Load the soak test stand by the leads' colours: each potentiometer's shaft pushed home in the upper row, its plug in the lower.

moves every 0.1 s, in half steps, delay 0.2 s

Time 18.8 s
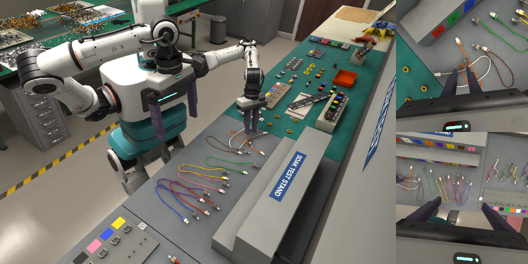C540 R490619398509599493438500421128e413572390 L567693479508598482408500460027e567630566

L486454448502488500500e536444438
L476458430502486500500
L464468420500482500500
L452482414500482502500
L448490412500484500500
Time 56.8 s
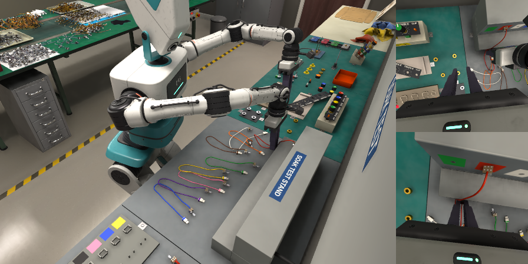C540 R589696457512599492442500419011e520614422 L604660499506597478442486420028e552610569

hold
hold
R540492456
R540492458
R536494460492502488500
R520496478496502494500
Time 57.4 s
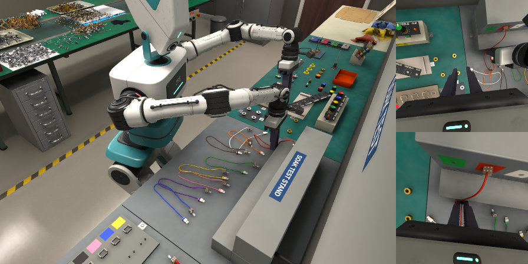C540 R589696457512599492442500419011e520614422 L604660499506597478442486420028e552610569

R502500496500502498513
R498500500500502500500
hold
hold
R500496500
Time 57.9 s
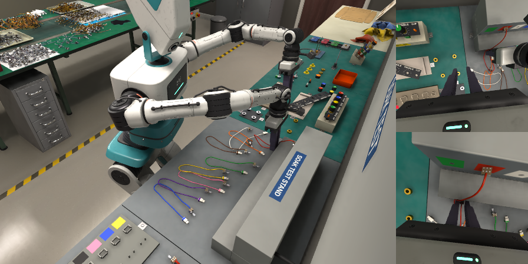C540 R589696456510599493441500419024e520615421 L605660499506597478442486420028e553610569

R498478502
R492456502e492468498 L498502498
R478440498e484450484 L484510488502496498500
R462436490500500498500 L468520474502490498500
R442458474502500496500 L454530460502486498500e498494500
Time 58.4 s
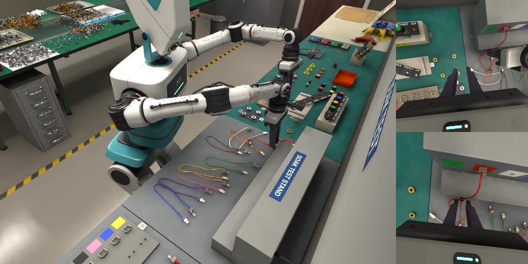C540 R586687457511599492441500419024e518608420 L603661498506598479443486419028e552610569

R424486458506500496500 L442538450504484498500
R414502452508500496500 L436542444504482496500
R412508454506500496500e444464412 L434544444504480496500
R414510454506502496500e442470422 L434544446504480498500
R416510452506502496500e438480422 L434542444504480500500
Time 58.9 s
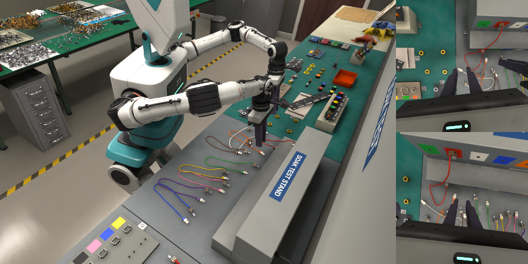C540 R566682447517599497442507419024e505594397 L587672484513598484456491411028e553609566

R414512452506500496500e434488424 L434544442504480500500
R414510454506500496500e430494428 L434544444504480498500
R414510452506500496500e424500430 L434544446504480498500
R416510452506500496500e420506434 L436544444504480500500
R422508456506500496500 L440540448504482500500
